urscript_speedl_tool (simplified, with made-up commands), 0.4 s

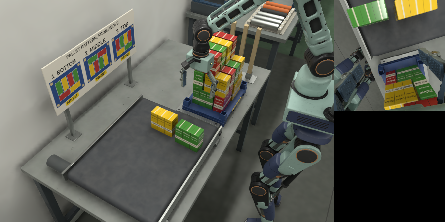R 134 845 1023, 1 100 1, -84 1 55, 124. Base. Camera 1065, 0 69 73, 100 0 0

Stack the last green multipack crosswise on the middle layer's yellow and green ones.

speedl(in_tool([0.216, -0.062, 0.155, -0.01, 0.00, 0.05]), a=5)
rq_move(26)
set_base([0.000, 0.000, 0.000])
